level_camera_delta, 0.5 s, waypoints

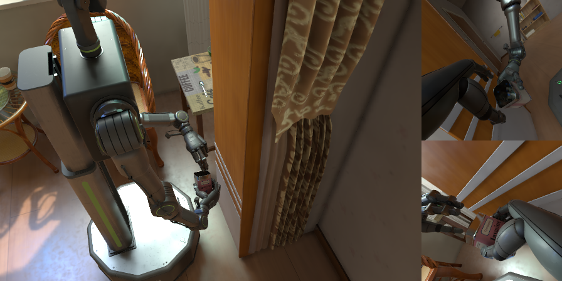R -92 1487 977, -39 24 89, 92 14 36, 67, tips 18 13 148, 25 98 149, 5 98 149, -15 98 145, -33 97 130. L -106 1409 1043, 32 85 -41, -38 52 77, 100, tips 18 3 148, 28 -115 149, 8 -115 149, -12 -48 79, -25 -46 70. Camera 1950, -3 76 65, 100 4 0

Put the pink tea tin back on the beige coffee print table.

R500500500500500500485t501544489i500476497m500486497r500495500l500496501 L501502494499501500500t500500500i500500500m500501500r500500500l501500500
